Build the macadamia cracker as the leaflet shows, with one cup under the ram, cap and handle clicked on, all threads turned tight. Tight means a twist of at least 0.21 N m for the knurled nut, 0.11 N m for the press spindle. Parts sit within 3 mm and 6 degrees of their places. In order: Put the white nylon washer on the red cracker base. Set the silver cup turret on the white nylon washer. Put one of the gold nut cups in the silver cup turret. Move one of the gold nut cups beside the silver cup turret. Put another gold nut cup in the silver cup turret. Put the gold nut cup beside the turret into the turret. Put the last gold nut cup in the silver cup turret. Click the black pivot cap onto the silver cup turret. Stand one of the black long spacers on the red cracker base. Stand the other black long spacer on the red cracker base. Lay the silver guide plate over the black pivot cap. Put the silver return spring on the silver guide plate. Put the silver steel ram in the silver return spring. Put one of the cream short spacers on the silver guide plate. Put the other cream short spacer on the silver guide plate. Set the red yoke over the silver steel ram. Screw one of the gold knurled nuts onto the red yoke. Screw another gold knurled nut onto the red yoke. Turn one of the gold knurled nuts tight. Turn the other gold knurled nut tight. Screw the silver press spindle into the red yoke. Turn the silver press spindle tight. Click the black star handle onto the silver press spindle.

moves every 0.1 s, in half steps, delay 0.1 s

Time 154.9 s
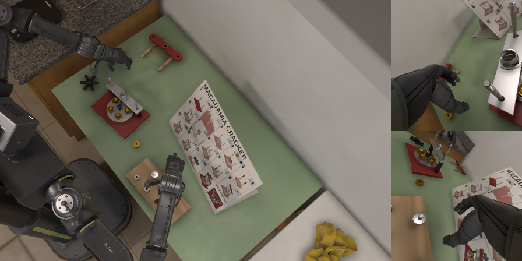C571 R495862332500600501512499599060t512503604i520575606m505575605r492533555l482533550e471816237 L442861437500600500403500476048t512491605i520430606m505431605r492467555l482467550e348794447

R501504406497506500500
R500508434498502501500
R500510460498500501500
R500510483
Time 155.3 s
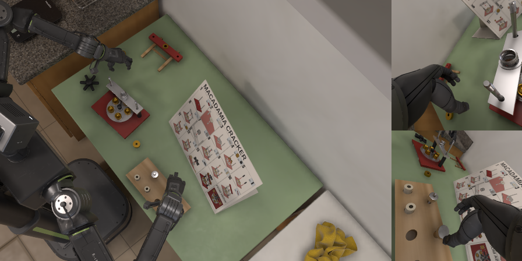C571 R495863316500600501515499599060t512503604i520575606m505575605r492533555l482533550e456821228 L442861437500600500403500476048t512491605i520430606m505431605r492467555l482467550e348794447

hold
hold
hold
hold
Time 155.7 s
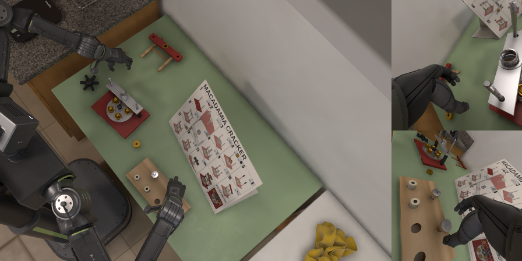C571 R496865313500600500515500599060t512503604i520575606m505575605r492533555l482533550e455821227 L442861437500600500403500476048t512491605i520430606m505431605r492467555l482467550e349794447

hold
hold
R496498501
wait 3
R499510498t500503500i500498500m500497500
R499520498t500505500i500496500m500495500
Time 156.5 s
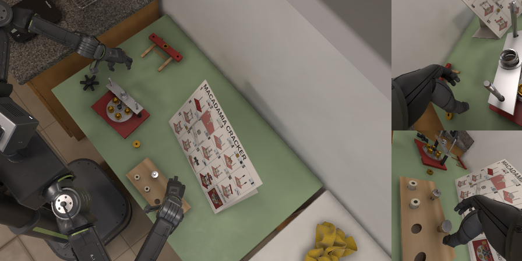C571 R495864314500600500515500599060t512503604i520575606m505575605r492533555l482533550e455821227 L442861437500600500403500476048t512491605i520430606m505431605r492467555l482467550e349794447

R500530500t500505500m500495500
R498534501t500505500i500496500m500495500
R497532500t500504500i500496500m500495500
R497528500t500504500i500495500m500495500
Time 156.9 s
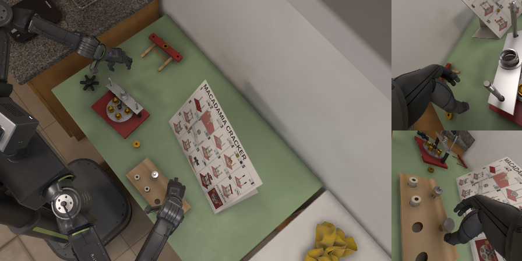C571 R495869314500600500515500599049t513508605i520571606m505570605r492533555l482533550e455821227 L442861437500600500403500476048t512491605i520430606m505431605r492467555l482467550e349794447

R497518500t500504500i500495500m500495500
R497512500t500504500i500495500m500495500
Rt500504500i500495500m500495500
Rt500504500i500494500m500495500
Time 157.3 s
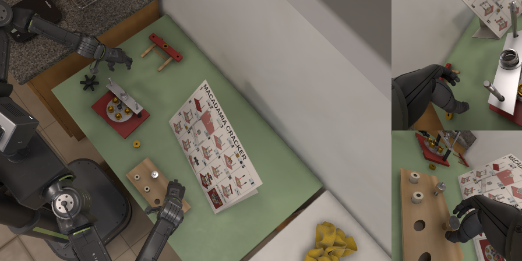C571 R495873314500600500515500599038t513513605i520565606m505563605r492533555l482533550e456820227 L442861437500600500403500476048t512491605i520430606m505431605r492467555l482467550e349794447

Rt500504500i500494500m500495500
Rt500504500i500494500m500495500
Rt500504500i500494500m500495500
Rt500505500i500494500m500497500
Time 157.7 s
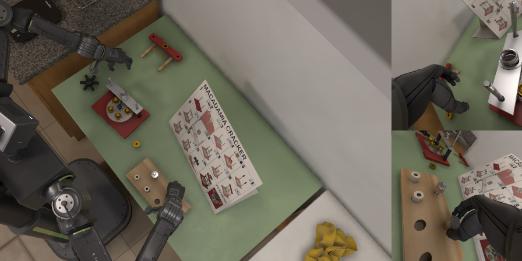C571 R495873314500600500515500599027t513518605i520557606m505557605r492533555l482533550e455820227 L442861437500600500403500476048t512491605i520430606m505431605r492467555l482467550e349794447

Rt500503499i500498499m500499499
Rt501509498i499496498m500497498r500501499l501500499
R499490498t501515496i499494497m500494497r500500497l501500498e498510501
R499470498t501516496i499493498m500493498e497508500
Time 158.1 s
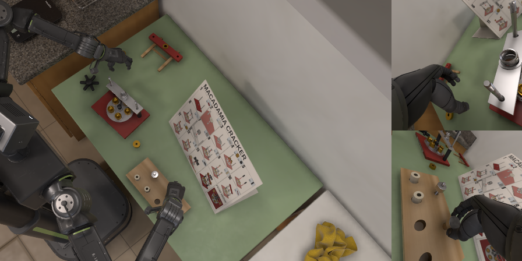C571 R495873314500600500515500599025t513518604i520555605m505556605r492534555l482533549e455820227 L442861437500600500403500476048t512491605i520430606m505431605r492467555l482467550e349794447

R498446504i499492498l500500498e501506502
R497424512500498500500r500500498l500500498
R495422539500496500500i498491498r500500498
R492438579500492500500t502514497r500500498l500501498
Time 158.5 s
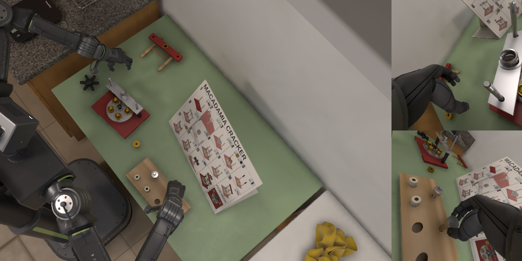C571 R495866314500600500515500599023t512520604i521556605m505554605r492533552l482533547e455822227 L442861437500600500403500476048t512491605i520430606m505431605r492467555l482467550e349794447

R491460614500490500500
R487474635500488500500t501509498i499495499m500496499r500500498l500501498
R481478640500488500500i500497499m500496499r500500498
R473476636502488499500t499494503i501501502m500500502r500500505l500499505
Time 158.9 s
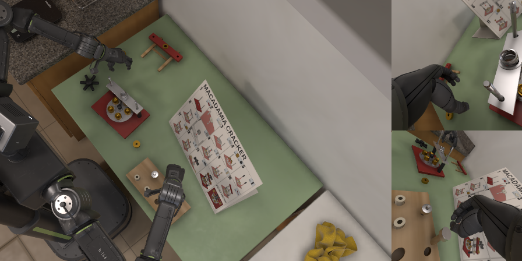C571 R494858329500600499510501600001t514534601i519547603m505549603r492533550l482534545e469816236 L442861437500600500403500476048t512491605i520430606m505431605r492467555l482467550e349794447

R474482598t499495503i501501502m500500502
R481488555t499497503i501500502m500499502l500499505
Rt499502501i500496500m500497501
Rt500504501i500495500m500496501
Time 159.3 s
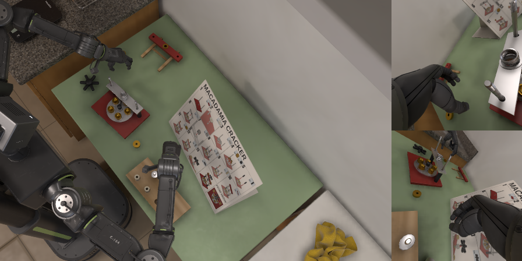C571 R491855347500600499505501600005t513530604i520547605m505547605r492533555l482533549e482810250 L442861438500600500403500476048t512491605i520430606m505431605r492467555l482467550e348794447

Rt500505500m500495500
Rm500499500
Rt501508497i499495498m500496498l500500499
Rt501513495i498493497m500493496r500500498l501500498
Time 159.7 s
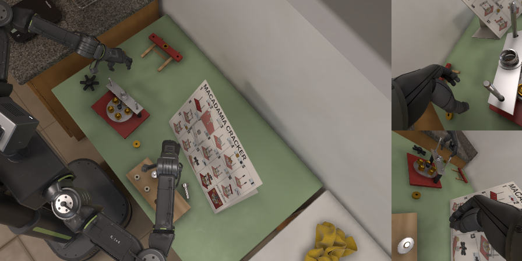C571 R491855347500600500505500600000t513534605i520543606m505543606r492533555l482533550e482810250 L442861437500600500403500476048t512491605i520430606m505431605r492467555l482467550e348794447

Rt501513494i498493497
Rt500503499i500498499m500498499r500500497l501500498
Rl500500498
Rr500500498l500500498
